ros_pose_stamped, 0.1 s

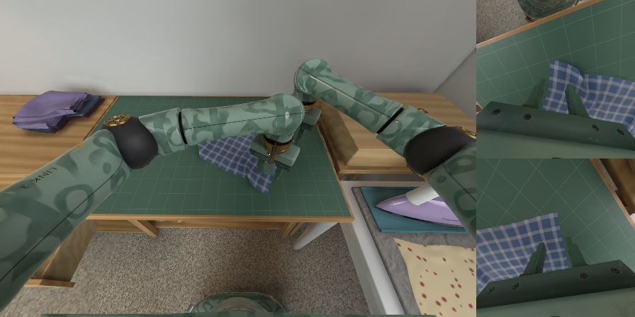R 607 -177 855, 0 1 -100, -54 -84 -1, 40. L 466 -89 852, 0 1 -100, 52 86 0, 40. Base. Head 0 52. Camera 177 -1 1283, 62 0 -78, 0 -100 0
right_pose: {position: {x: 0.6074, y: -0.1775, z: 0.8551}, orientation: {x: -0.959, y: 0.283, z: 0.002, w: 0.005}}
right_gripper: {position: 0.0397}
left_pose: {position: {x: 0.4661, y: -0.0887, z: 0.8519}, orientation: {x: -0.269, y: -0.963, z: -0.003, w: 0.003}}
left_gripper: {position: 0.0404}
base: {forward: 0.0000, left: 0.0000, turn_left: 0.000}
head: {pan: 0.002, tilt: 0.901}

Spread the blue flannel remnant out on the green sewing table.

right_pose: {position: {x: 0.6087, y: -0.1770, z: 0.8550}, orientation: {x: -0.960, y: 0.280, z: -0.002, w: 0.006}}
left_pose: {position: {x: 0.4659, y: -0.0905, z: 0.8518}, orientation: {x: -0.261, y: -0.965, z: 0.000, w: -0.003}}
base: {forward: 0.0002, left: -0.0001, turn_left: 0.000}
head: {pan: 0.002, tilt: 0.902}
